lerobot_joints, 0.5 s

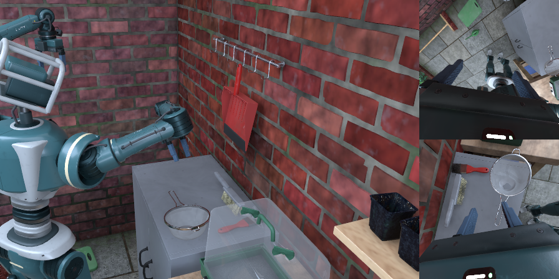R joints 122 47 -123 99 96 -106 -28, 438 -357 1155, -17 -48 -86, -94 33 0, 55. L joints 165 26 -138 72 -31 110 -152, 387 229 1460, 0 0 -100, 0 -100 0, 110. Torso joints 502. Camera -784 -998 1844, 84 36 -41, 40 -91 3
{"right_j1.pos": 121.8, "right_j2.pos": 47.2, "right_j3.pos": -123.3, "right_j4.pos": 98.6, "right_j5.pos": 95.7, "right_j6.pos": -106.4, "right_j7.pos": -28.2, "right_grip.pos": 50, "left_j1.pos": 164.8, "left_j2.pos": 25.6, "left_j3.pos": -137.8, "left_j4.pos": 72.3, "left_j5.pos": -31.1, "left_j6.pos": 110.3, "left_j7.pos": -151.7, "left_grip.pos": 100, "t1.pos": 501.8}

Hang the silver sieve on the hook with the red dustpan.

{"right_j1.pos": 117.6, "right_j2.pos": 58.3, "right_j3.pos": -120.3, "right_j4.pos": 104.4, "right_j5.pos": 98.8, "right_j6.pos": -92.9, "right_j7.pos": -17.0, "right_grip.pos": 50, "left_j1.pos": 164.8, "left_j2.pos": 25.6, "left_j3.pos": -137.8, "left_j4.pos": 72.2, "left_j5.pos": -31.1, "left_j6.pos": 110.4, "left_j7.pos": -151.7, "left_grip.pos": 100, "t1.pos": 501.4}
